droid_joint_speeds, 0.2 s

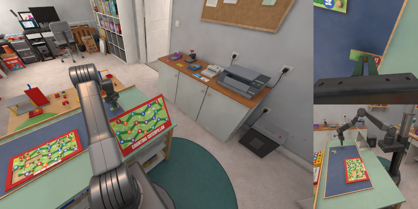R joints 13 69 52 0 59 -33, 694 -213 827, 0 0 -100, 34 -94 0, 10. Torso joints 492. Base. Head -38 44. Camera -107 -45 1544, 58 -45 -69, -61 -79 0

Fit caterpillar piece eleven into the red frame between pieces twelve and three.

[-0.30, -0.25, 0.41, 0.00, -0.16, 0.30, 1.00, 0.000, 0.000, 0.000, 0.00, 0.00, 0.00]
